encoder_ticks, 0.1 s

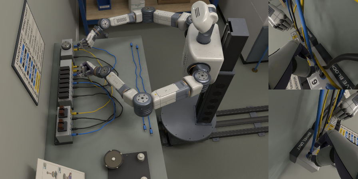R joints 75 32 -69 62 109 -31 -125, 815 -137 63, 94 12 -31, -17 97 -16, 1, tips 15 35 125, 16 57 126, 7 45 64, -10 42 57, -22 41 52. L joints 93 32 -103 84 26 -26 -12, 772 99 62, 93 21 -30, -17 97 15, 0, tips 14 -34 125, 16 -55 126, 6 -44 67, -10 -41 60, -22 -41 53. Torso joints 521. Base. Camera 352 1065 1322, 5 -57 -82, -100 -6 -2
2901,2409,1262,2755,3286,1694,625,1,15,35,125,16,57,126,7,45,64,-10,42,57,-22,41,52,3107,2416,874,3009,2344,1756,1915,0,14,-34,125,16,-55,126,6,-44,67,-10,-41,60,-22,-41,53,521,0,0,2048

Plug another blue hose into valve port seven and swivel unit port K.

2911,2417,1258,2768,3278,1691,644,8,16,29,125,15,63,126,7,45,65,-10,41,59,-21,41,52,3125,2418,867,3017,2364,1753,1908,9,15,-29,124,14,-66,125,6,-43,74,-10,-41,62,-22,-40,56,521,0,0,2048
